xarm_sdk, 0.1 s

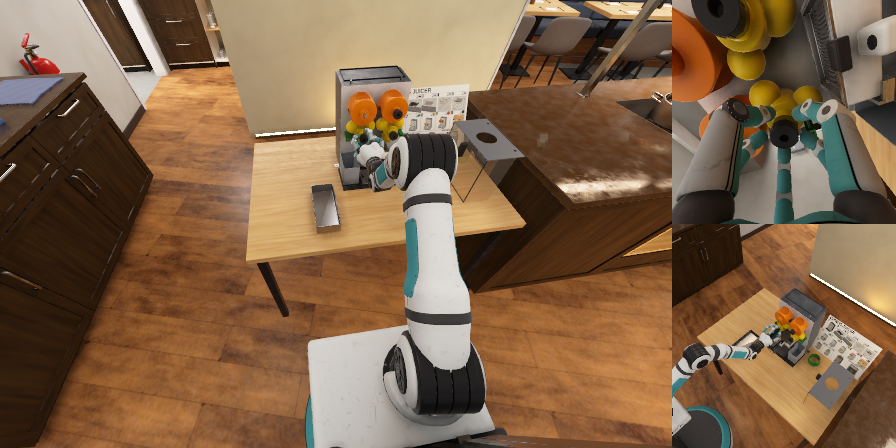R 893 -74 235, 100 1 0, -1 97 -23, 43, tips 0 -30 146, 28 -9 146, 17 24 147, -17 24 146, -28 -9 147. Base. Head -9 52. Camera 18 175 823, 61 -9 -78, -15 -99 0
arm.set_servo_cartesian([893.2, -74.2, 234.6, -89.4, 76.6, -89.0])
arm.set_gripper_position(231)
arm.move_thumb(0.0, -29.7, 146.4)
arm.move_index(28.2, -9.4, 146.4)
arm.move_middle(17.1, 23.8, 146.6)
arm.move_ring(-17.0, 23.9, 146.2)
arm.move_little(-28.1, -9.2, 146.8)
base.move(0.0, 0.0, 0.0)
head.move(-8.6, 51.5)

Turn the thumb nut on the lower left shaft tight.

arm.set_servo_cartesian([893.2, -73.6, 235.4, -89.7, 51.2, -89.6])
arm.set_gripper_position(232)
arm.move_thumb(0.0, -29.2, 145.9)
arm.move_index(27.6, -8.8, 145.9)
arm.move_middle(17.2, 24.0, 146.7)
arm.move_ring(-16.7, 23.4, 146.1)
arm.move_little(-28.0, -9.3, 146.9)
base.move(0.0, 0.1, 0.0)
